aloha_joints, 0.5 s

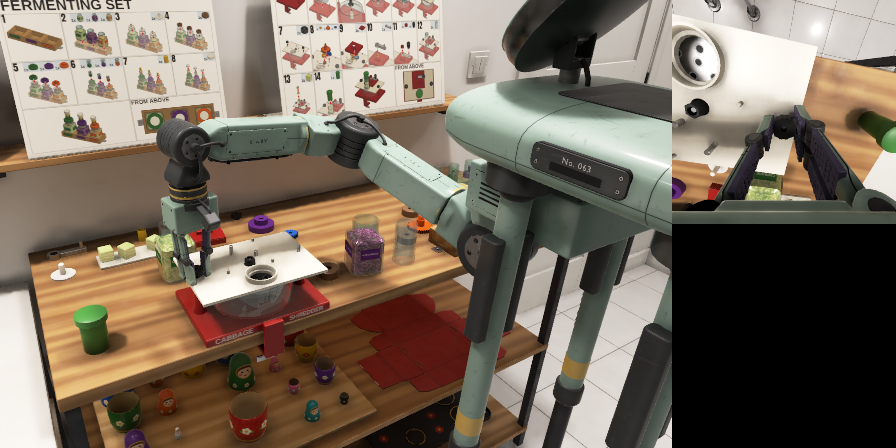R joints -13 108 -84 86 -72 97 -90, 518 464 112, 0 0 -100, -19 98 0, 25. Torso joints 619. Base. Camera -340 696 632, 76 -47 -44, -52 -86 3
[-0.220, 1.892, -1.468, 1.501, -1.257, 1.692, -1.575, 0.20, 0.619, 0.000, 0.000, 0.000]

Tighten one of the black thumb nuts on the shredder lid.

[-0.219, 1.912, -1.486, 1.499, -1.235, 1.676, -1.330, 0.00, 0.619, 0.000, 0.000, 0.000]
